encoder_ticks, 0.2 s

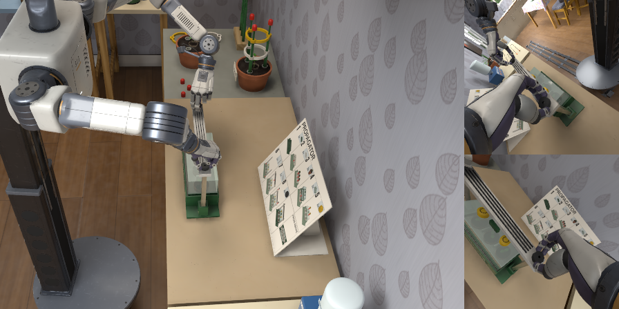R joints 99 15 -139 109 24 -40 109, 490 -16 1036, 1 1 -100, 87 50 1, 22, tips 15 28 124, 24 66 125, 6 65 125, -10 43 56, -22 41 51. L joints 78 64 -109 92 126 -54 -93, 446 296 1035, 0 0 -100, 17 99 0, 21, tips 15 -29 124, 24 -65 125, 6 -66 125, -10 -43 56, -22 -41 51. Torso joints 930. Camera 522 -1214 2295, 3 71 -71, 100 2 7
3171,2220,464,3290,2317,1589,3289,22,15,28,124,24,66,125,6,65,125,-10,43,56,-22,41,51,2934,2777,809,3100,3485,1430,989,21,15,-29,124,24,-65,125,6,-66,125,-10,-43,56,-22,-41,51,930

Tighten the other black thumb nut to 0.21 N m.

3051,2234,624,3288,2434,1284,3360,7,19,46,118,22,56,122,5,58,122,-10,44,55,-21,41,51,2947,2688,807,3020,3465,1243,768,6,16,-49,118,23,-55,123,6,-56,122,-11,-43,56,-21,-40,52,930
